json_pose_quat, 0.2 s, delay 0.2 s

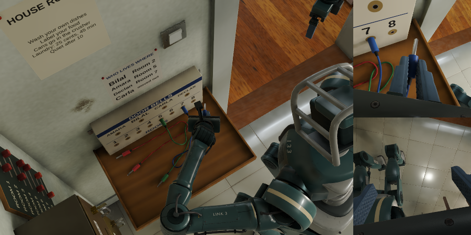R 247 -335 437, 0 0 -100, 0 -100 0, 110. L 444 30 146, 36 -59 -72, -85 -52 0, 13. Base. Camera 108 535 1536, 28 -29 -92, -82 -57 -7
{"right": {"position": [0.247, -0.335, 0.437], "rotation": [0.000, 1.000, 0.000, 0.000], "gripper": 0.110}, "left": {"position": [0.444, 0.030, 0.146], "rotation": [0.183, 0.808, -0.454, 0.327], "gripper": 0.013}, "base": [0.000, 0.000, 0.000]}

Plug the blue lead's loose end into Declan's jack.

{"left": {"position": [0.475, 0.029, 0.159], "rotation": [0.106, 0.888, -0.261, 0.364], "gripper": 0.000}}
